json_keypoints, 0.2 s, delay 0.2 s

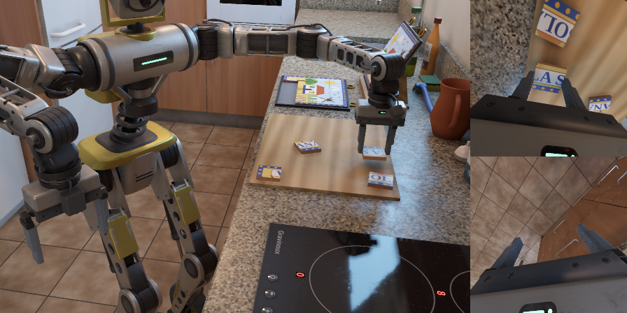R 411 -397 72, 0 0 -100, 0 100 0, 110. L 560 330 54, 0 0 -100, -77 -63 0, 55. Base. Camera 1072 -652 584, -63 62 -47, 69 72 1
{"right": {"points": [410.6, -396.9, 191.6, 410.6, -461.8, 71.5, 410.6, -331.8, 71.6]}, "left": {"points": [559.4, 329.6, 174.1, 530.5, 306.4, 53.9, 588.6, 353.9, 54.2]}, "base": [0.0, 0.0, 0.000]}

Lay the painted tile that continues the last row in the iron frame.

{"right": {"points": [410.1, -396.5, 192.0, 410.2, -461.5, 72.0, 410.2, -331.5, 72.0]}, "left": {"points": [463.3, 383.9, 178.5, 444.3, 357.0, 58.1, 484.3, 413.2, 59.0]}}
